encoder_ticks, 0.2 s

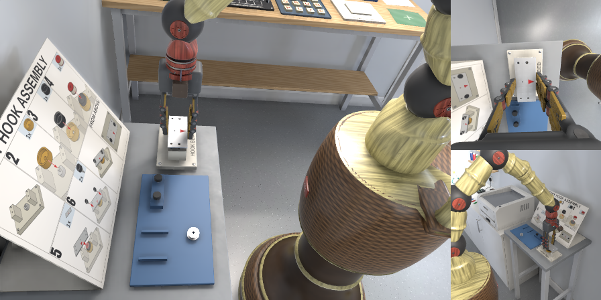R joints -1 19 21 101 0 39 -99, 578 12 78, 0 0 -100, -98 -18 0, 47. Torso joints 243. Camera 478 633 658, -3 -70 -71, -99 -10 13
2035,2265,2284,3195,2049,2494,920,47,243

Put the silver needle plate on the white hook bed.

2034,2268,2286,3194,2049,2491,920,43,243
